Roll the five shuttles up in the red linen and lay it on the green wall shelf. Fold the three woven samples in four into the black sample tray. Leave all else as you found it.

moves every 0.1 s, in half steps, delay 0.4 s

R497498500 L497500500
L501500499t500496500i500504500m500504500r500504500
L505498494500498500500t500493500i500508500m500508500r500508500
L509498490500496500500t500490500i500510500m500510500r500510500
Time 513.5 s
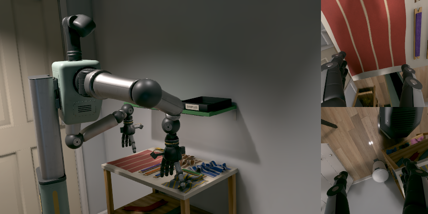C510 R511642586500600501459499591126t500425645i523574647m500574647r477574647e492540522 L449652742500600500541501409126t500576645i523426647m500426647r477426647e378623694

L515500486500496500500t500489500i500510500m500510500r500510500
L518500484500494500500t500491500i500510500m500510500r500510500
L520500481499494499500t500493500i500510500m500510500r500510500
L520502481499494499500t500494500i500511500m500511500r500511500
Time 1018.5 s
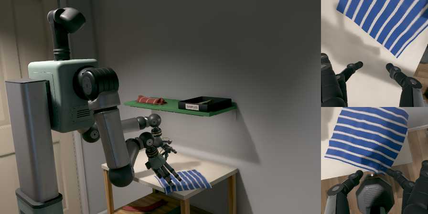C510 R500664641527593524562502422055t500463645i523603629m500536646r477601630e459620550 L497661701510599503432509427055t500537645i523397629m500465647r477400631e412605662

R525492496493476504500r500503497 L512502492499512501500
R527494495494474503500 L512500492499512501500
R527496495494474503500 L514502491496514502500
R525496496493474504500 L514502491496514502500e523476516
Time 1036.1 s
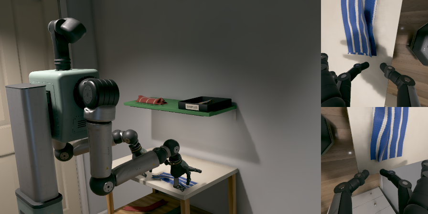C510 R525670627523593529567463564025t500478645i523602629m500520646r477602629e441630557 L476669681531593521432537437025t500522645i523398629m500480646r477402633e373628657

R506478500 L500478506
R501484501 L500484503r500497497
R501490501 L499490501r500497497
R500494500
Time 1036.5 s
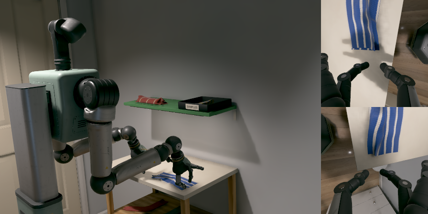C510 R527666625523593529567463564025t500478645i523602629m500520646r477602629e442630560 L475664684530593521432537437025t500522645i523398629m500480646r477398630e376629652

hold
hold
L500498500
R499494499 L500494500
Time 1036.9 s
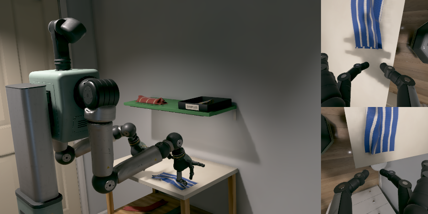C510 R528663626523593529567463564025t500478645i523602629m500520646r477602629e443630560 L475661684530593521432537437025t500522645i523398629m500480646r477399631e378629650

R499480499e503482500 L499480499e503482500
R499464499e503464500 L499464499e501464501
R499456499e503456500 L500456497e500456503
R499460499e500458500 L499460499e500458506
R499472499e501470501 L499472499e500470506
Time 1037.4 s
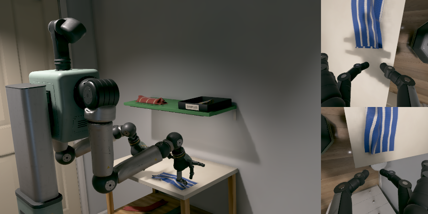C510 R528662626523593529567463564025t500478645i523602629m500520646r477602629e443628560 L475661685530593521432537437025t500522645i523398629m500480646r477399631e378628649

Re501488501 Le500488503
hold
hold
hold
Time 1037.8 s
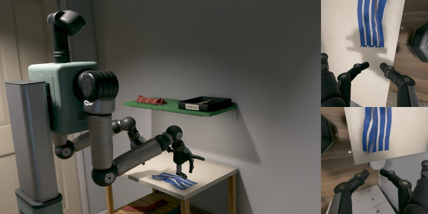C510 R528653626523593529567463564025t500478645i523602629m500520646r477602629e443620560 L475652684530593522432537437025t500522645i523398629m500480646r477399631e378619650

hold
R497498506501506501500t500497500m500503500 L496498502499498499500
R498498511500512503500t500494500m500507500 L495500506499494499500
R496498516500516506500t500491500m500510500 L495502509499490499500
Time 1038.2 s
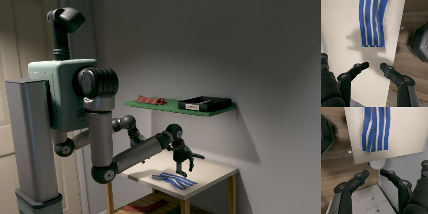C510 R528653626523593529567463564025t500478645i523602629m500520646r477602629e443620560 L475651684530593521432537437025t500522645i523398629m500480646r477399631e378619650

R494500519500520508500t500489500m500511500 L493502510497488497500
R492500523500524508500t500488500m500511500 L492502512497486497500
R492500526500526508500t500490500m500509500 L491502513497486497500
R494500527502528510500 L492502514496486496500
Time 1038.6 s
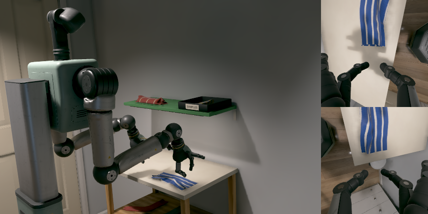C510 R528653628523593527573465558035t500473645i523602629m500526646r477602629e446620559 L475652686530593522435537434025t500522645i523398629m500480646r477399631e377619650

R494500527502528510500 L492502514496484496500
R494500527502528510500m500501500 L492502512497484497500
R492502526502528510500 L491502513497486497500
R492502526500528508500 L492502514497486497500
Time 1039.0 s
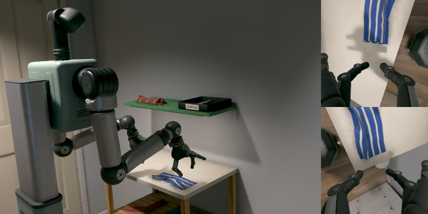C510 R527653634522595523586470542057t500462645i523602629m500537646r477602629e454620558 L473652689530593522443536426025t500522645i523398629m500480646r477399631e376619651

R492500526500528508500 L492502514497486497500
R492502526502528510500 L492502514498484496500
R492502526502526510500 L492502512497484497500
R491502527502526510500 L491502513496484496500
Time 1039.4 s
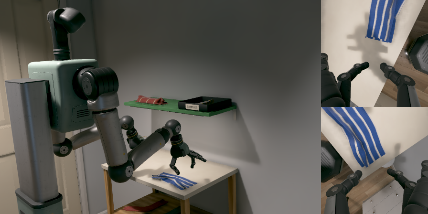C510 R525654640520596519594476523059t500461645i523602629m500538646r477602629e461619561 L472653692529593523453535419025t500522645i523398629m500480646r477399631e374619651

R491504527502528510500 L491502513496486496500
R491504524500528508500 L492500514497486497500
R492504526499528507500 L493502513497486497500
R491506527499528507500 L493502513497486497500
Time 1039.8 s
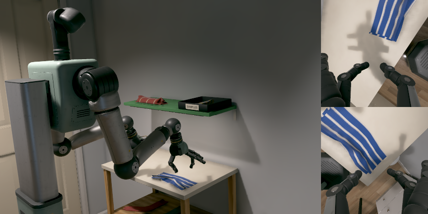C510 R524655646516597516599484502060t500461645i523602629m500538646r477602629e465618566 L470654695529593524464534413025t500522645i523398629m500480646r477399631e373619652

R491506527499528507500 L492502512497484497500
R490508526499528507500 L492500512497486497500
R488510527500528508500 L493500510497490497500
R490510526502528507500 L495500506499492499500
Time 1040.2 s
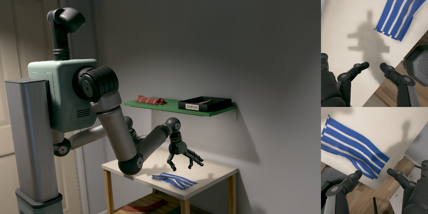C510 R522657652513598512597490480060t500461645i523602629m500538646r477602629e469616572 L469655699528593525474532409025t500522645i523398629m500480646r477399631e372619653

R490512526500528506500 L497500503
R490516526499528507500 L499500501501498499500
R491518524499528507500
R491520524499528507500
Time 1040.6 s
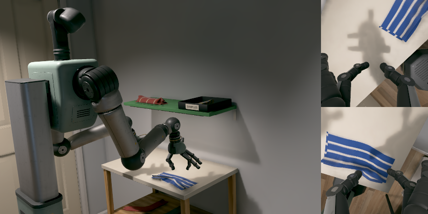C510 R520659658510599509591495459060t500461645i523602629m500538646r477602629e470613579 L467655701528593525483530406025t500522645i523398629m500480646r477399631e372619653

R491520522499526507500
R489526517500524506500
R492528514500520503500
R495524509499514501500
